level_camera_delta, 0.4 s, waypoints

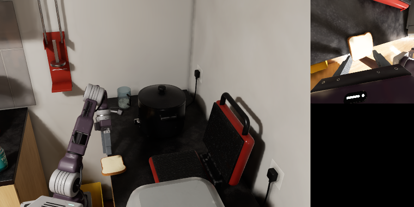R -219 966 1133, 11 82 -56, 31 -56 -77, 73. Camera 1936, 0 53 85, 100 0 0

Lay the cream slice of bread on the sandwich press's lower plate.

R484524504482511485500
